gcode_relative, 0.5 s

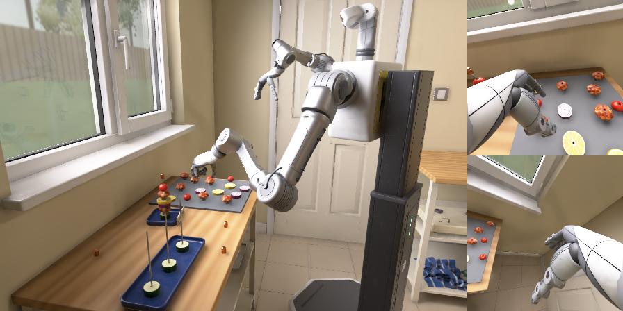R 559 -59 429, 0 0 -100, 100 0 0, 104, tips 9 -10 133, 25 112 135, 7 113 135, -11 113 131. L 564 371 114, 32 -28 -91, -65 -76 0, 43, tips 12 -10 134, 17 -91 136, 7 -47 80, -11 -43 71. Base. Camera -397 1192 536, 67 -70 -26, -73 -69 -1

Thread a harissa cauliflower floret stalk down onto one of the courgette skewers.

T1 G91 G1 X0.1 Y-0.7 Z-0.1
T2 G91 G1 X67.9 Y-83.8 Z-24.5 A0.1 B0.0 C-4.8 S42.8
